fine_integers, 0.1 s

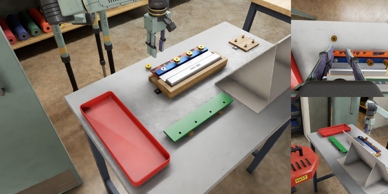R 696 175 101, 0 0 -100, -20 98 0, 36. Base. Camera 1336 -186 603, -62 30 -73, 45 89 -1
69619,17491,10101,3200,-31237,-34,3585,0,0,0

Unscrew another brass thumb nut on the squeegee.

71949,20620,9901,-4317,-31109,-39,3585,11,-2,0
